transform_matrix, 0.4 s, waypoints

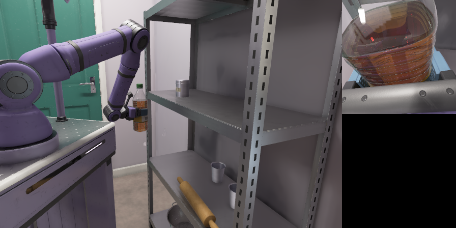R 346 582 933, 52 85 -10, 85 -53 0, 74. Camera 795 -520 1206, -23 94 -24, 97 24 1
matrix: 0.055 0.850 0.523 0.346 0.086 -0.526 0.846 0.582 0.995 -0.001 -0.102 0.933; gripper: 0.074

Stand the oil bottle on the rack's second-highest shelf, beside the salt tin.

matrix: 0.061 0.764 0.643 0.343 0.079 -0.645 0.760 0.574 0.995 0.005 -0.099 1.087; gripper: 0.069
